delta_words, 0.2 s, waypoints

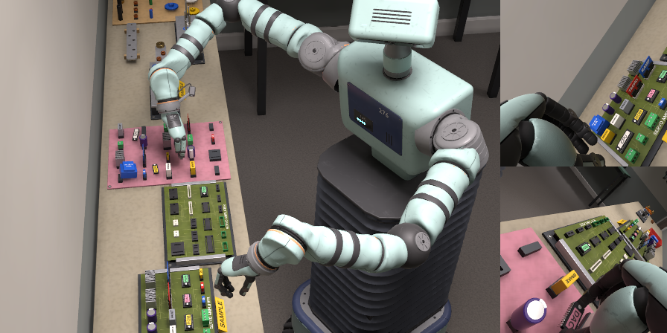R -192 1305 1508, 0 100 0, 29 1 -96, 15, tips 13 20 104, 13 58 105, 5 36 56. L -25 1135 894, 0 100 0, 99 0 -14, 10, tips 13 -28 105, 18 -51 105, 4 -51 106. Base. Camera 2160, 0 67 74, 100 0 0

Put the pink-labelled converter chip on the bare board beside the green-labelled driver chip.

R right 19 up 12 near 44 cw 2 tipright 1 close 15t501514497i502487497m500500499 L right 0 close 1i500500501m500500500 B500500500
